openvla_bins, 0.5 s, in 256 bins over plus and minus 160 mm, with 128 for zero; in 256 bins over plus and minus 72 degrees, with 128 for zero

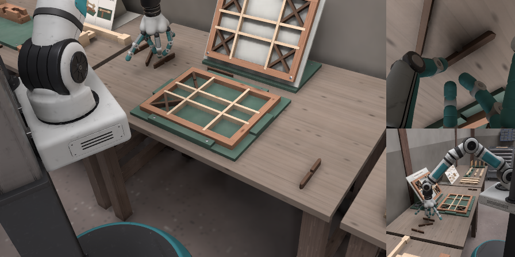R -126 -281 1489, 9 77 63, 73 38 -57, 23, tips 0 -20 146, 111 -36 131, 11 16 147, -12 15 146, -113 -37 129. Base. Camera 769, -8 -77 -63

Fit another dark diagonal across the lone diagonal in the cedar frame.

130 147 143 128 128 128 37 128 128 128 128 128 128 128 128 128 128 128 128 128 128 128 128 128 128
